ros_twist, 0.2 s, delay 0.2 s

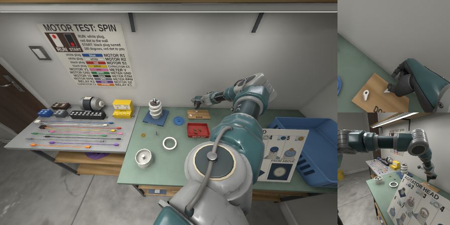R 312 -762 68, 15 -6 -99, 66 -74 14, 10, tips 15 29 124, 16 65 125, 7 44 74, -10 40 66, -22 39 60. Base. Head -55 45. Camera 97 -74 692, 40 -57 -71, -82 -57 0

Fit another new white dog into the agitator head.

twist: {linear: {x: -0.032, y: 0.002, z: -0.013}, angular: {x: 0.01, y: 0.24, z: 0.62}}
gripper: {position: 0.010}
thumb: {thumb_x: 0.000, thumb_y: 0.000, thumb_z: 0.000}
index: {index_x: 0.000, index_y: 0.000, index_z: 0.000}
middle: {middle_x: 0.000, middle_y: 0.000, middle_z: 0.000}
ring: {ring_x: 0.000, ring_y: 0.000, ring_z: 0.000}
little: {little_x: 0.000, little_y: 0.000, little_z: 0.000}
cmd_vel: {linear: {x: 0.000, y: 0.000}, angular: {z: 0.00}}
head: {pan: 0.00, tilt: 0.00}
